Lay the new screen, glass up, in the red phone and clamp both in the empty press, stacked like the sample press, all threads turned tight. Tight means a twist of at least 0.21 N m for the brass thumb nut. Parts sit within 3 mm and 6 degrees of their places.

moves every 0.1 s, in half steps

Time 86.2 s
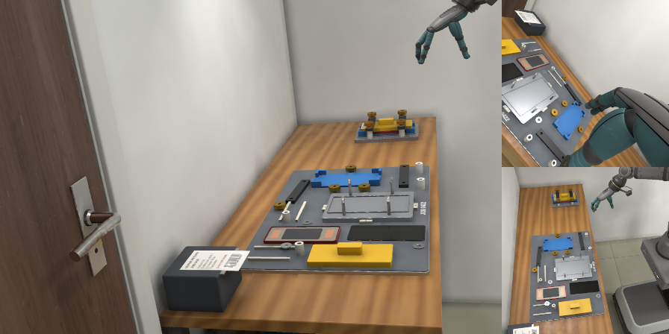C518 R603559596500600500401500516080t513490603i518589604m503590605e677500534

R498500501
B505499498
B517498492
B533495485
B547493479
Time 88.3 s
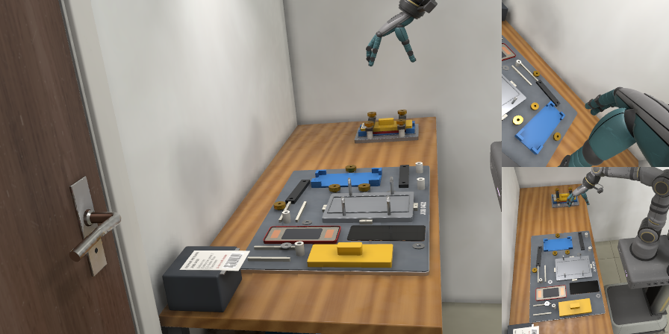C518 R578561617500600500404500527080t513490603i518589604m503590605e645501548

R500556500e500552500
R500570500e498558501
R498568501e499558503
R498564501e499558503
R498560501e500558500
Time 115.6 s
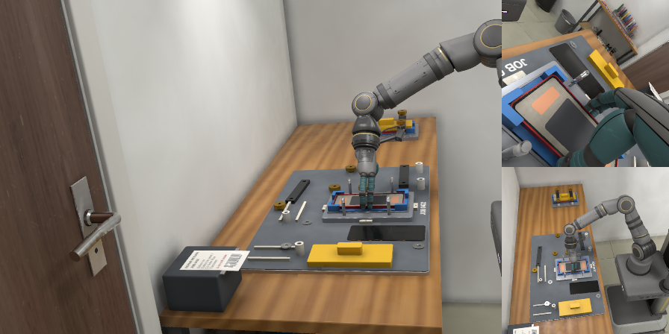C518 R552631576495600502471500404069t513500604i518582605m504583605e630554587

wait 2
R500500500t502518500i499485501m500496500
Rt501506501i500495501m500499500
Rt500499500i500501500m500501500
Rt500499500i500501500m500501500
Rt500499500i500502500m500502500
Rt500498500i500502500m500503500
Rt500495500i500502500m500506500
Rt500492499i500505499m500509499
Rt500494499m500506499
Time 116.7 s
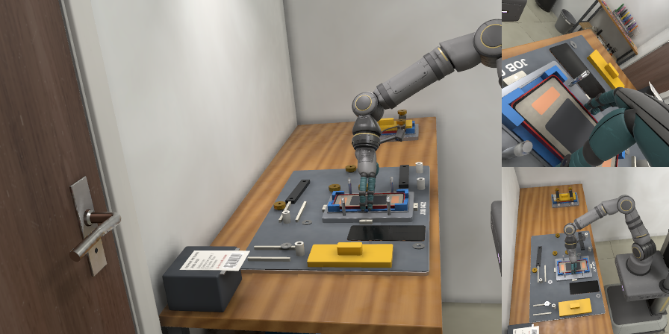C518 R552632576495600502471500404080t513491604i519588604m504591604e630554587

Rm500500501
Ri499500500m500497501
hold
R500496500
R500482500
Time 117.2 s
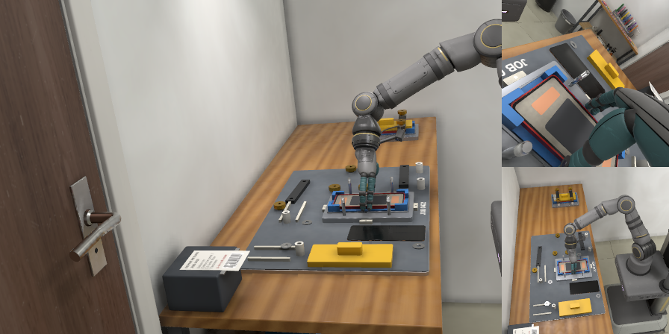C518 R552631576495600502471500404080t513490603i518589604m504590605e630554587

R500468500500502500500
R498458496500514500500
R498456490500526500500
R498468490499526498500
hold
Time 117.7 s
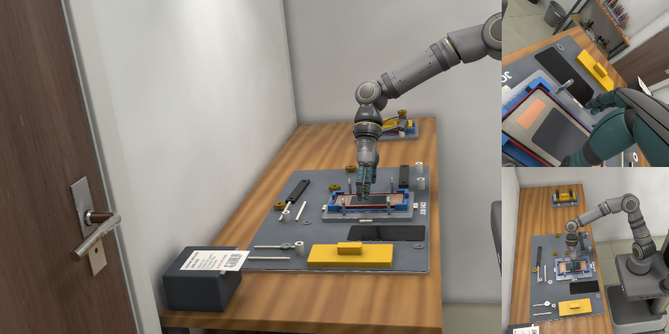C518 R552624575495600503461501408080t513490603i518589604m504590605e632550583

hold
R500498500
hold
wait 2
Rm500494500
Ri498500500m500472495
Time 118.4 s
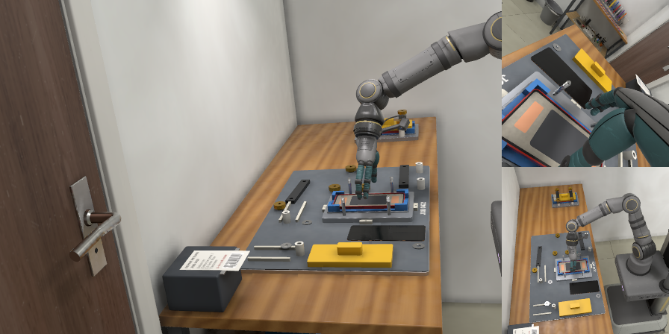C518 R552624574496600502459500409080t513490603i518589604m504588605e633549582

Ri496500500m501453477
Ri496500500m501456464
Rm503475466
Rm502492481
Rm500498493
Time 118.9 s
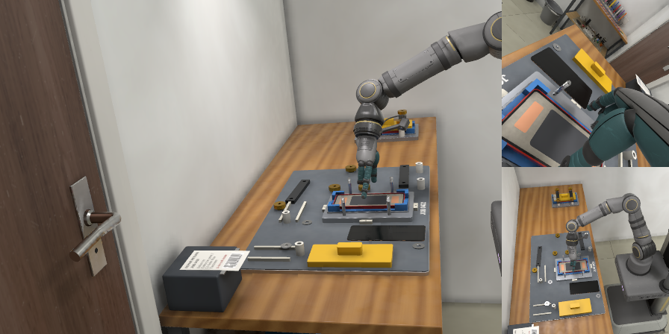C518 R552624574496600502459500409061t513490603i513589604m505537568e633549582

Rm500499495
R500498500500502500500t500502501i499498501m500500496
R499496494500514500500t500508501i499492501
R499492487500532500500t500510498i499489497
R498488479500556500500t500512494i500488492
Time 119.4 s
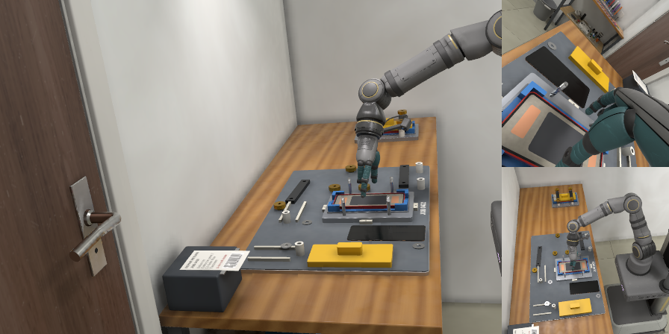C518 R552623573496600503451500413048t512496603i512578604m505537563e634548580

R497484473498572501500i500488487
R497486473498576501500i501494491
R496488476498568501500t497498492i500497494
R498490479499560498500i500499498
R500496480498556496500t499499488e468480329
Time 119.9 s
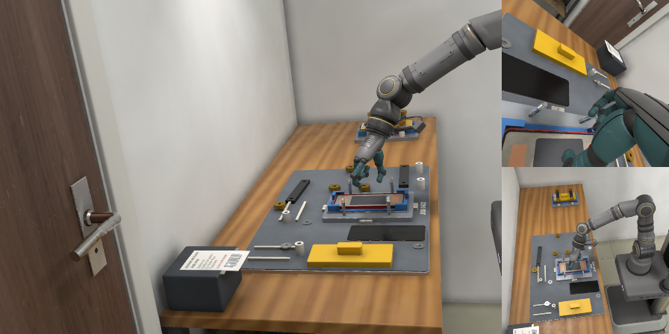C518 R551620568497600504418500443033t513507597i513569592m505537563e638540561

R499494477498568496500t499501493e455502282
R496492471500584500500t500503495e462528264
R491486465499598503500t500502500i500497499m500500499e486554273
R492484462500604504500t500499500i500500499m500500499e504576296
R492488462500608504500t500501499m500499500e510598313
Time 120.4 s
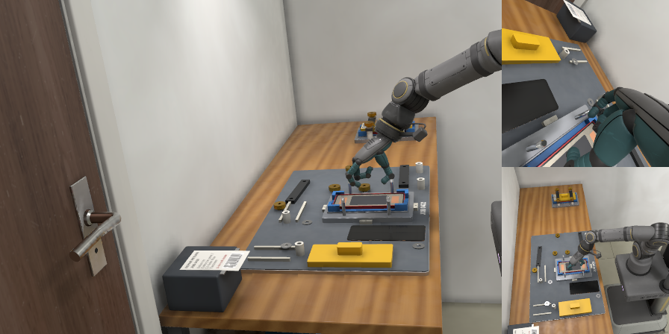C518 R551619563501600503400501491030t513509593i513567591m505537562e632544520

R494494461500608504500i500501500m500500501e507620327
R494502461499608503500e500640346
R494510461499608503500e489656368
R495516463499610503500e487648399
R495520463499610503500e485616435
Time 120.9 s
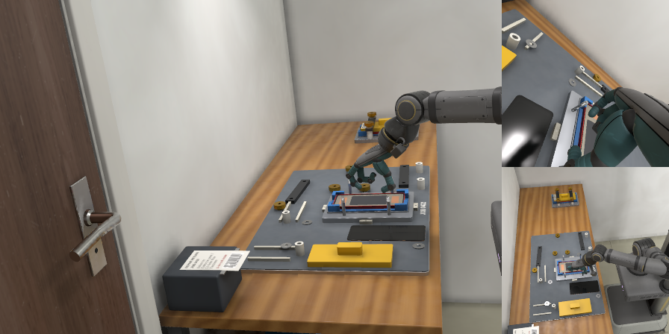C518 R550620554502600502423500564030t513510591i513568591m505537563e632570491

R498522464499610503500e485576465
R498524464499610503500e477540488
R496522465500610504500e466516502
R496520465502610504500e455498513
R495518467502602504500e446500516
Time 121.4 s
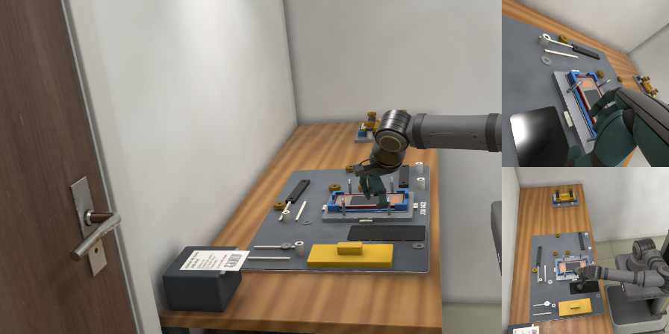C518 R550624547501600501485499599030t513510591i513568591m505537563e628579487

R496516469502592504500e443496520
R497512477501572502500e451500519
R497508484501554502500e462502514
R498504490500534500500
R499502494
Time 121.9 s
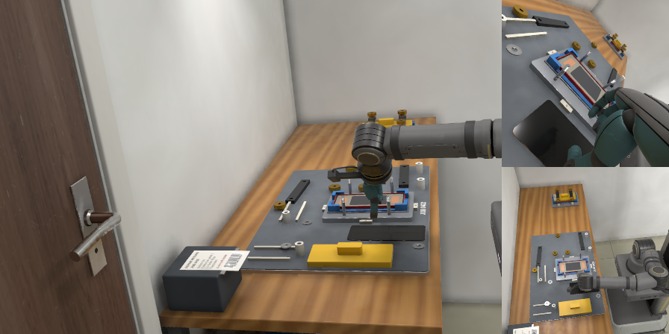C518 R549626542500600502527498596030t513510591i513568591m505537563e619579490

R499502498500508500500
hold
hold
hold
R501510502498500501500t500498501i500502502
R502520504t500493506i500508508
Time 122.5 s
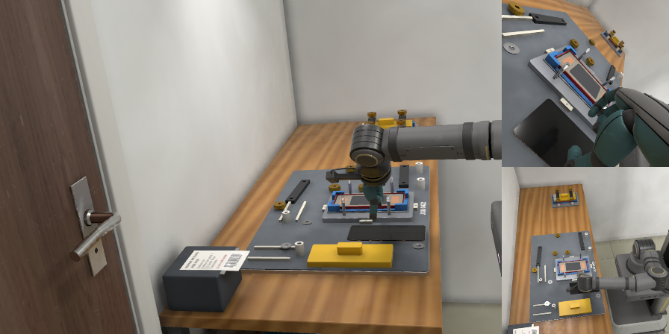C518 R549627542500600501529499596031t513509591i513570592m505537563e618580490

R502536504t500493507i500506508e498498501
R500544504i500505506e497494503
R499548503e497494503
R499546503t500498502i500501501
R501536502
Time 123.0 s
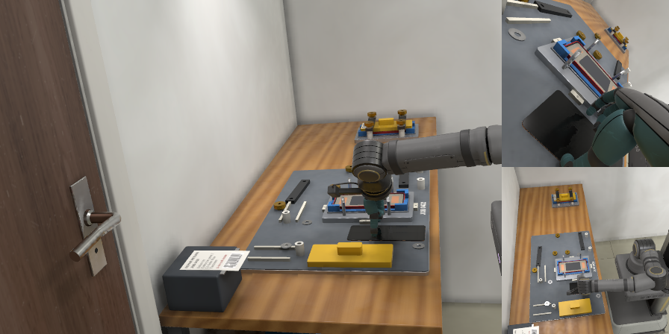C518 R549636542500600501529499596042t513502599i513577600m505537563e618580491

R501528502
hold
hold
hold
Rt500503498i500498497
Rt500506494i500495494
